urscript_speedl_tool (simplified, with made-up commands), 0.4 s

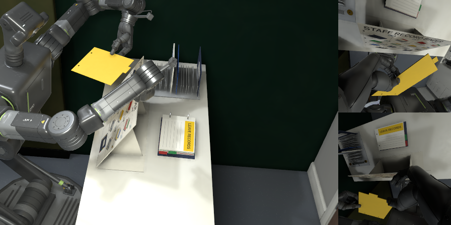R -31 1013 1241, -49 33 80, 39 91 -13, 35, tips 15 22 125, 24 72 126, 6 72 125, -10 40 66, -21 39 60. L -134 1046 1451, -58 24 -78, -31 -95 -6, 0, tips 15 -41 124, 24 -54 125, 6 -53 125, -10 -42 56, -22 -41 51. Base. Camera 1383, 6 68 73, 100 -9 0

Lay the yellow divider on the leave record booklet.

right: speedl(in_tool([-0.033, -0.040, 0.107, -0.18, -0.20, -0.18]), a=5)
right: rq_move(163)
right: set_thumb([0.000, 0.000, 0.000])
right: set_index([0.000, 0.000, 0.000])
right: set_middle([0.000, 0.000, 0.000])
right: set_ring([0.000, 0.000, 0.000])
right: set_little([0.000, 0.000, 0.000])
left: speedl(in_tool([-0.001, 0.002, 0.001, 0.00, 0.00, 0.00]), a=5)
left: rq_move(255)
left: set_thumb([0.000, 0.000, 0.000])
left: set_index([0.000, 0.000, 0.000])
left: set_middle([0.000, 0.000, 0.000])
left: set_ring([0.000, 0.000, 0.000])
left: set_little([0.000, 0.000, 0.000])
set_base([0.000, 0.000, 0.000])
